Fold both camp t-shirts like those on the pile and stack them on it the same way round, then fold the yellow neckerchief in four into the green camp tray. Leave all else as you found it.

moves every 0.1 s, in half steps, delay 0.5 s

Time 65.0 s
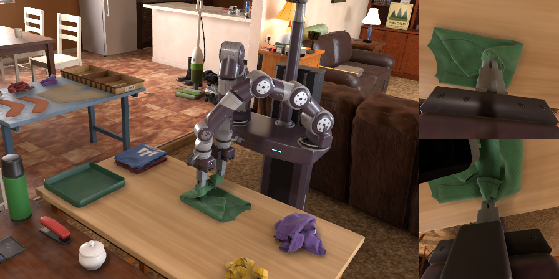C524 R523707623500600500424500565003e525582638 L503709599500600500425500566003e550604614

L496498505499500498500
hold
hold
hold
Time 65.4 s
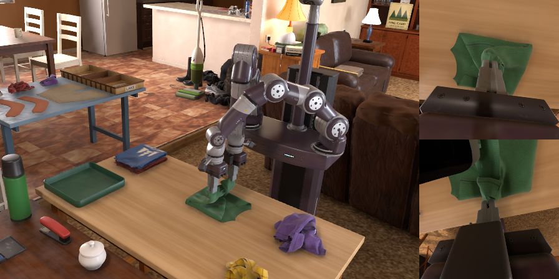C524 R532707614500600500424500566003e536582628 L513709590500600500425500566003e562604604

hold
hold
R509504496 L509504496502500503500
R518510487 L518510487506500508500
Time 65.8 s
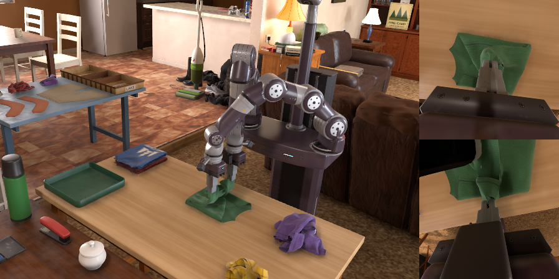C524 R532707615500600500424500565003e536582628 L512709591501600500425501566003e562604604

R522512483500502500500 L520512483507502510500
R521514484 L519512486507502510500
R519514486 L518512487507500510500
R519514488500502500500 L514514489506500511500
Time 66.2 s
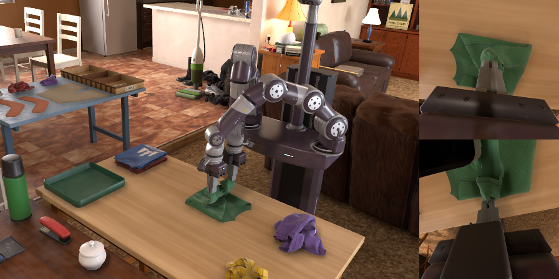C524 R532707615500600500424500566003e536582628 L512709590500600500425500566003e562604604

R516516488 L514516489504502509500
R514518489 L514516489506502508500
R514518489e503510488 L512516489505500506500e516518488
R514518489 L513518490504500505500
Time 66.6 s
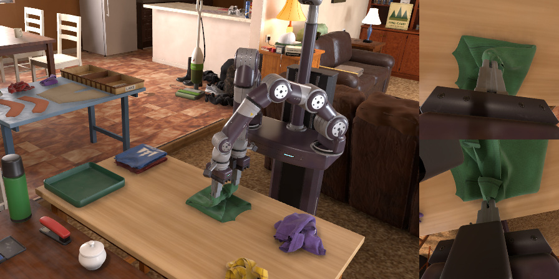C524 R536711611500600500425500566003e539585624 L516712587493600505426492566003e564603600

R514520492 L511518492504500505500
R512522493 L511520492504500505500
R510522493 L512522493504500505500
R510524493 L514524495502500506500
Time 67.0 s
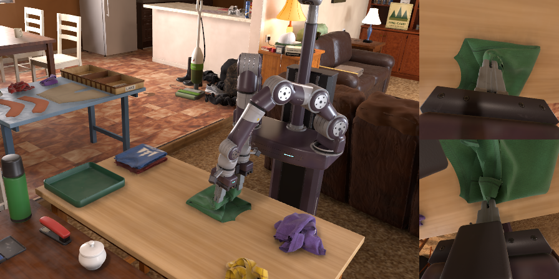C524 R539715608500600500426500567003e541589619 L519716584487599510427484566003e566604596

R510526493 L512526496502500506500
R509524496 L509526496504500505500
R506514498e502512489 L508516497e545572514
Re498504491
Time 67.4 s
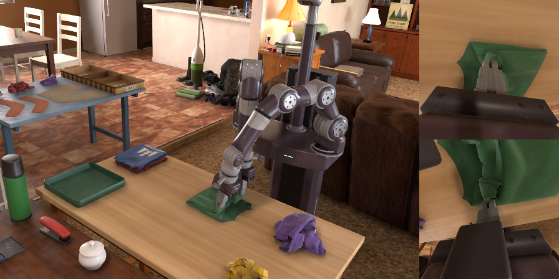C524 R542720606500600501426500567003e543593616 L521720582484598512427480566003e571611595

hold
hold
hold
hold
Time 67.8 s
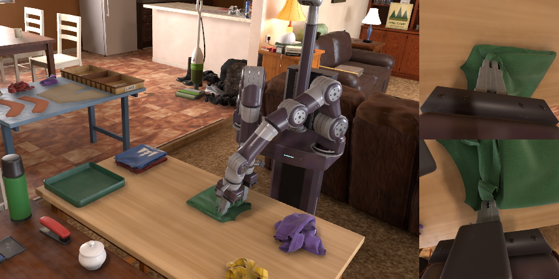C524 R544725605500600500426500567003e545599612 L523726581481597514428477565003e582626598

L500498503
hold
hold
L501498502501500502500
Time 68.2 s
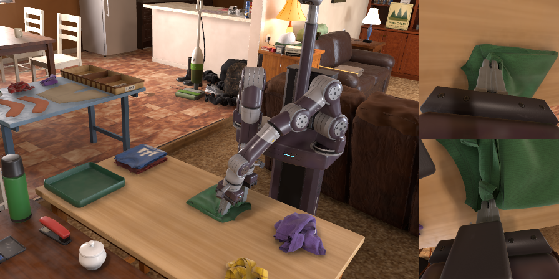C524 R544725604500600500426500567003e545599610 L523726581481597514428476565003e585630599

hold
hold
hold
hold
R501500502500500500510 L501498502500500500510
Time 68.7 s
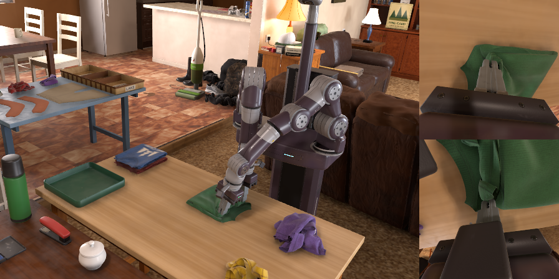C524 R544725604500600500426500567003e545599611 L523726581481597514428476565003e585630599

R501500502500500500517 L501496502500498500516
hold
R500498500500500500509e500502500 L501498502500498500510e492492496
Re498498501 Le491488494
R500498500498502501510 L501498502502498499510
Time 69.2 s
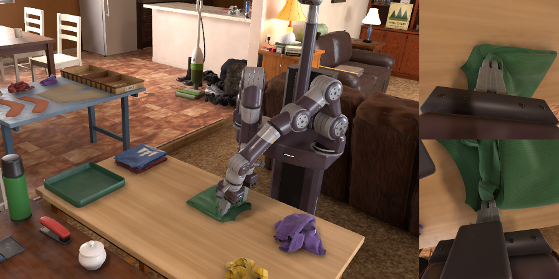C524 R544725604500600500426500567003e545599611 L523726581480597514428476565003e585630599

hold
R504498499500500500500e500498500 L503498498500496500500e495492496
R508500497e504502499 L506500495500494500500e495488494
R510502493 L511502492502492499500e497492492
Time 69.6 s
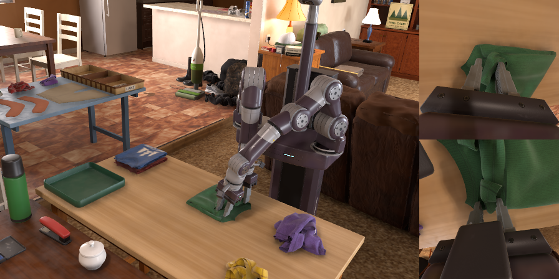C524 R544725604500600500426500567029e545599611 L523726581480597514427476564029e584629599

R514504489 L514504489502492499500e501496492
R519504486 L516504485502492499500e503496490
R522502483 L522504483502492499500
R524500482 L524500482502494499500
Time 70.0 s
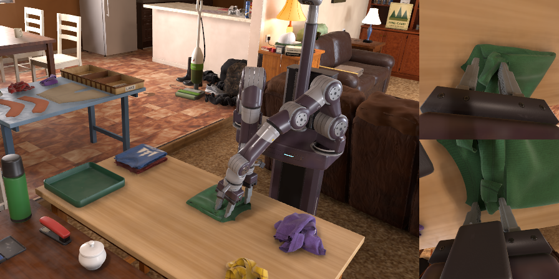C524 R544725604500600500426500567039e545599611 L523726581480597514426476563039e583628598

R524500482 L526500481500496500500e520508497
R524500479 L526500481499494498500e524514499
R523498480e510504500 L522498483500494497500e520512500
R519498486 L518496487502496499500e512506496
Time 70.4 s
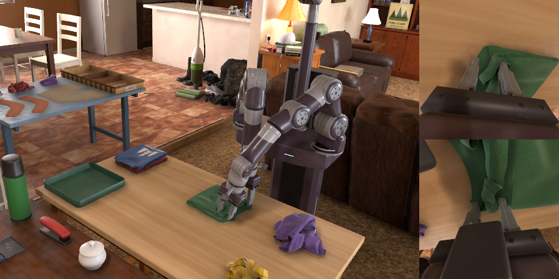C524 R547726602500600500426500567039e548600609 L526727578480597515422475558039e584626596

R511496492 L510496493500498500500e505500496
R504490499e503498500 L505492496500498500500e499492496
R502478503e501494504 L502478499e498478497
R501464504 L500464500
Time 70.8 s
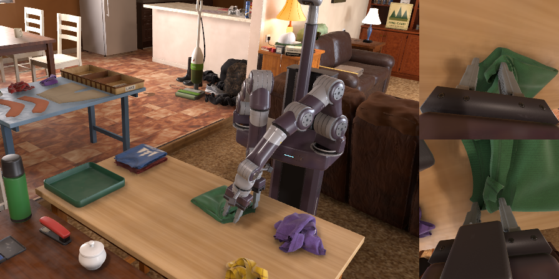C524 R553726597500600500426500567039e553601609 L532727573480597514419476553039e589628595

R499450506 L498452501
R498446507 L498448501
R498464504e498476521 L498466501e491458494
Re499494516 L501488502
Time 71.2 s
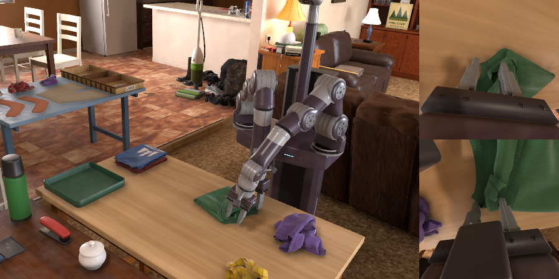C524 R554725595500600500426500567039e555599610 L534726571480597515418475552039e590625594

hold
hold
R502498503
hold
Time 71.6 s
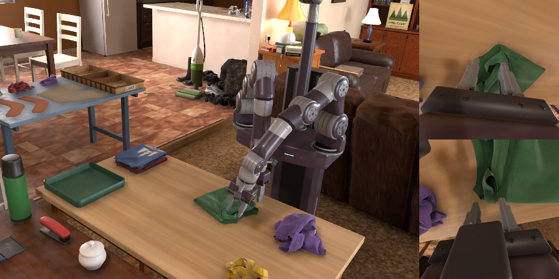C524 R554716596500600500426500567039e554592615 L534717571480597514418475552039e591621596

L501500504
hold
hold
hold
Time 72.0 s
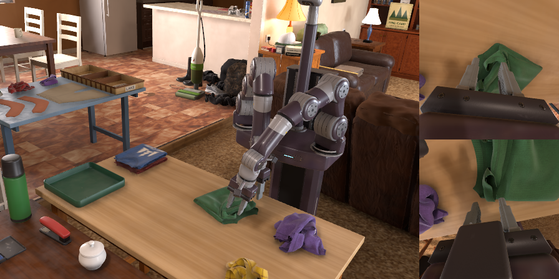C524 R554714596500600500426500567039e554591617 L533715571480597515418475552039e590617595

B500500497
B500501489
B501503478
B501505466
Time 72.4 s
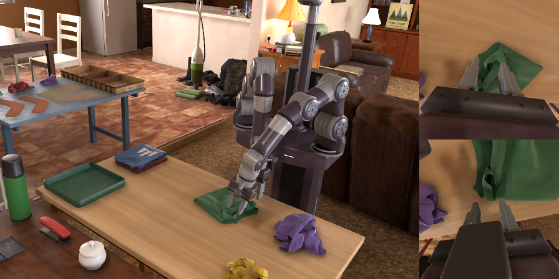C524 R554714596500600500426500567039e554591617 L534716571480597515418475552039e590617595

B501506455
B501507446
B502508438
B502509432
B502510427
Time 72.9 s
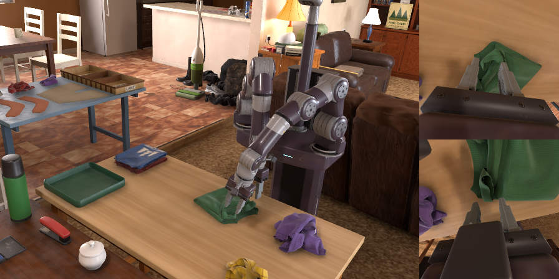C524 R552714597500600500428500570039e553591618 L531716573481597515420475555039e588617595

B503510424
B503510423
B502510425
B502510428
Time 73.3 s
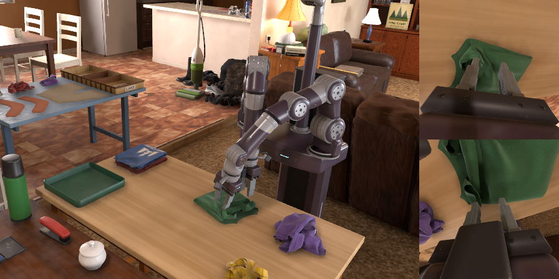C524 R545714603500600500440500580039e549591623 L520716583483597518430475567039e580617595

B502509433
B502508439
B502507447
B501505457
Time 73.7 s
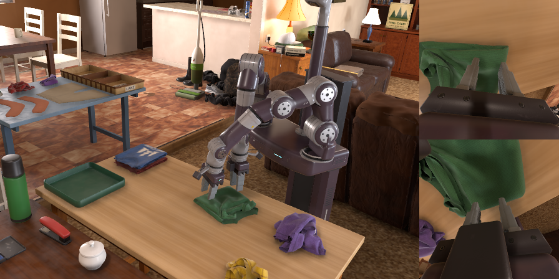C524 R536714613500600500460500592039e544591632 L507716599488597521447475581039e568617597

B501504468
B501503480
B500501491
hold
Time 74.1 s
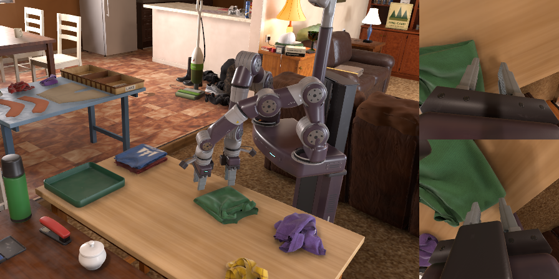C524 R530714623500600500480500598039e542591640 L498716616493597523464475590039e558617601

hold
hold
hold
R502502498498488500500 L505500487494492497500
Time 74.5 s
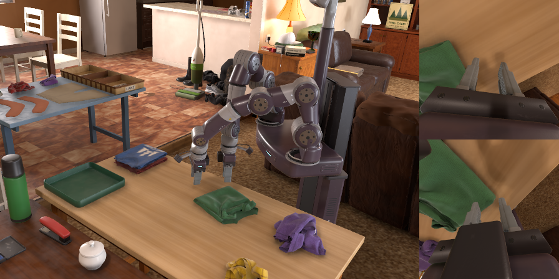C524 R527714629500600500490500600039e541591645 L495716625495597524474476593039e553617604

R502504498498476500503e498502498 L507504473487484495500e492484500
R502504498498472500500 L508504469485480495500
R502502498498472500500 L510504469485480495503
R500502498498470500500 L510504469485480495500
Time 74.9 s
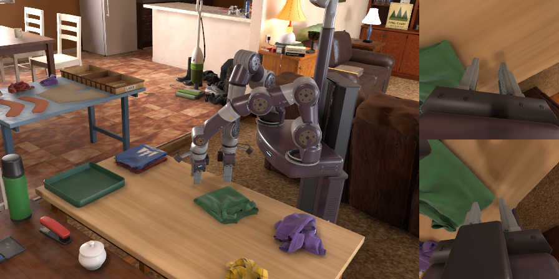C524 R527714629500600500491500600039e541591645 L495716625495597524474475593039e553617604

R500504498496470499500 L508504469485480495500
R502504498496472499500 L510504467485480493500
R502504498498472500500 L510502469485480493500
R502504498498472500500 L510502469483480495500
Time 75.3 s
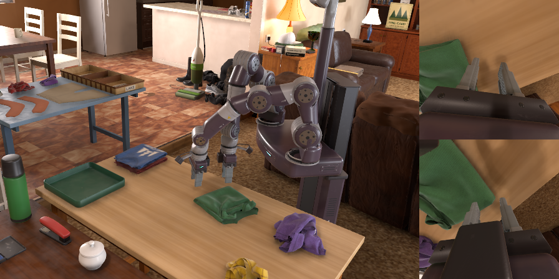C524 R527715629501600499476501597042e541592645 L496716620496599517464483592039e552615604

R502504498498474500500 L510504471485482495500
R502502500498484500500 L507502483491490496500
hold
R502498500
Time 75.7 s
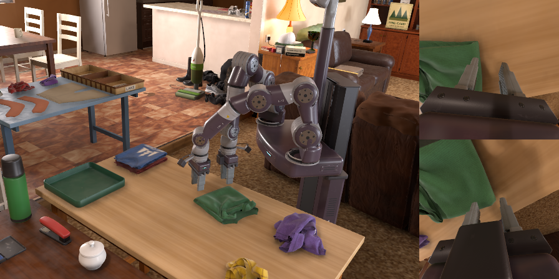C524 R527716628502600497455504589042e540593644 L498718613499600506450495587042e551615604

hold
hold
hold
R502498502 L500498500
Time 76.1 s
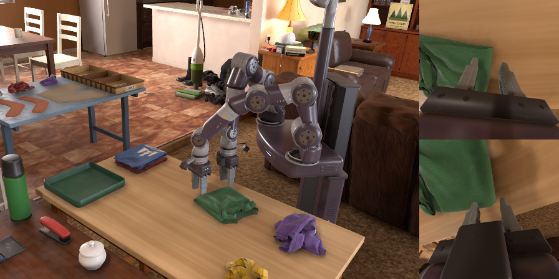C524 R528718628503600496440505580042e539594644 L500719607503600496440505580042e550615604

R501498504 L500498502
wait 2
L502498500
hold
R506506501500498500500 L505504497500498500500
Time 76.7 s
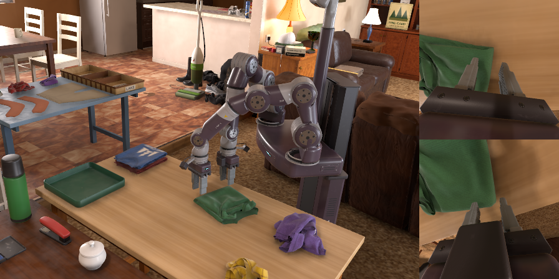C524 R528717628503600496440505580042e539594644 L500719607503600496440505580042e550615604

R510520500500494500500 L509518487500494500500
R510526500500492500500 L511526484500492500500
R508526500500494500500 L508526489500494500500
R506524501500496500500 L505524495500496500500
R504522503 L504522499
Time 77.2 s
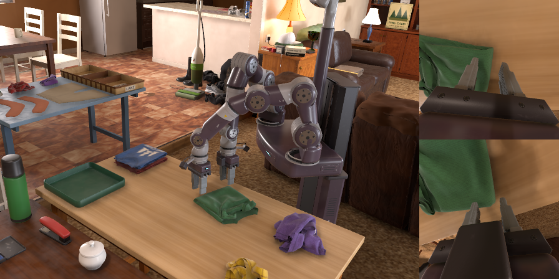C524 R528718628503600496440505580042e539594644 L500719607503600496440505580042e550615604

R502520502 L504520501
R502516500 L502518500
R502510500 L502514500
hold
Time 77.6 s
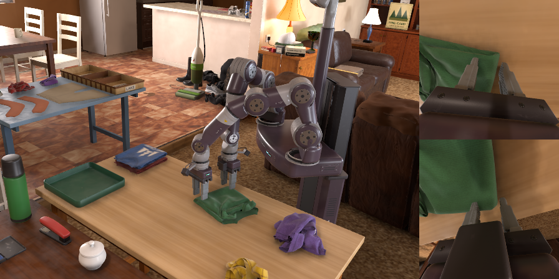C524 R530723628503600496436505577042e538598642 L501724604504600496436505577042e549618603

R502502502502500500500
hold
hold
hold
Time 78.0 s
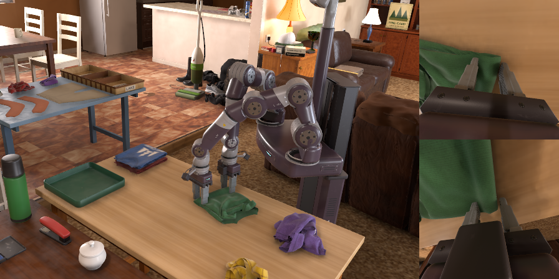C524 R530728628504600496436506577042e537603641 L502729604504600496436505576042e547621603

hold
L502502500
R502502500
R502504500 L502502500
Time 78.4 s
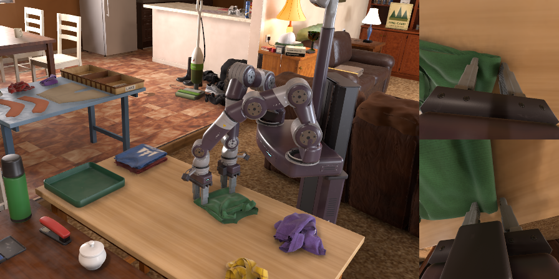C524 R530728628504600496436505577042e537603640 L502729604504600496436505576042e547621603

hold
L502504500
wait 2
R502504502500500500494 L504502501500500500490
L504502501500500500490
R502502502 L502504500500500500490
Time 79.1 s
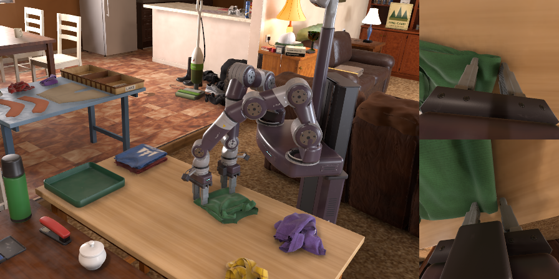C524 R530728628504600496436505577042e537603640 L502730604504600496436506576042e547622603

R502502502500500502497 L502504500
R502504502
R502504502502500500500
R502504502502500500493 L502502500502500502494
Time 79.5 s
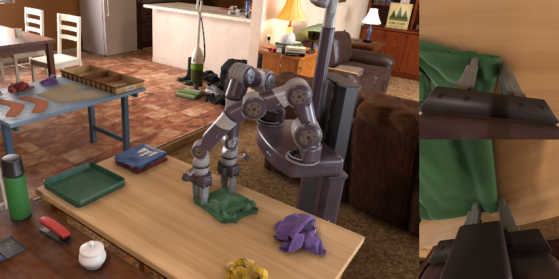C524 R530728627504600496436506576036e537603640 L502730604504600496436506576042e547622603

hold
R501504504500500500492 L502504502500500500490
L502504502500500500490
R501504504502500500492 L500504502500500500494
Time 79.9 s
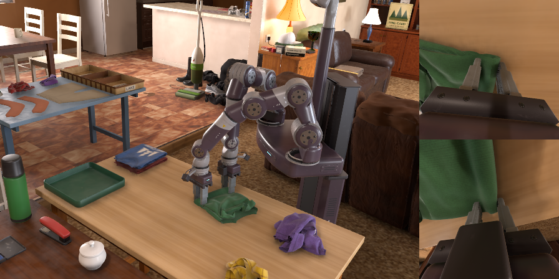C524 R530728627503600495436506576033e537603641 L502730604504600495436506576033e547622603

hold
R502504502502500500494 L502504502500502500493
hold
L502504500502500500495
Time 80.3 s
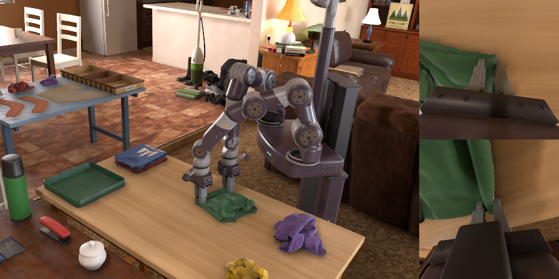C524 R530728627504600495436506576020e537603640 L502729604504600496435506576018e547621603

L502504500502500500495
hold
L502502500
hold
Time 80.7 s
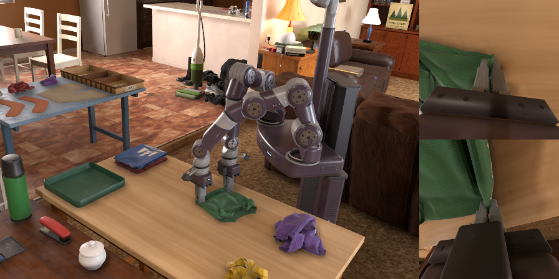C524 R530728627504600496436505576009e537603640 L502729604504600495436506576009e547621603

L502504500
hold
hold
hold
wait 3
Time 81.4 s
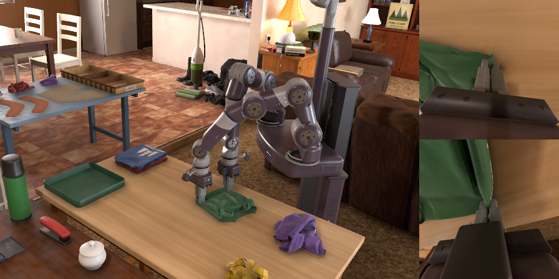C524 R530728627504600496436505576009e537603640 L502729604504600496436505577007e547621603

hold
hold
hold
hold
hold
hold
hold
L502504500
hold
hold
hold
hold
hold
hold
hold
hold
hold
hold
hold
hold
L502502500
hold
L502504500
hold
hold
hold
L502504500
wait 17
R502490500 L504492499502500502500
R504480499502500502500 L505480495
R507474495503502505500 L505472493504500503500
R510470492 L507468493503500505500
R510468492504500503500 L507466493503500505500
R509466494504500503500 L510464492
R508464491 L510462490502500500500
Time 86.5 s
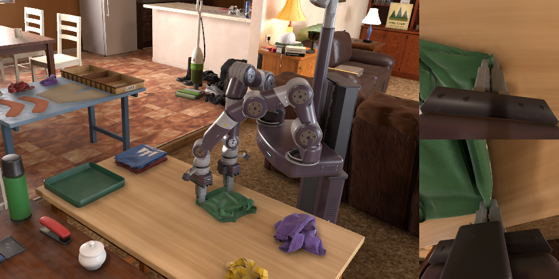C524 R530726627503600496436505576008e537602640 L502728604503600497436504577007e548621602

R510462488502500500500 L510462488
R511460486 L511460486
R511458484 L511456484
R514456482 L513456484
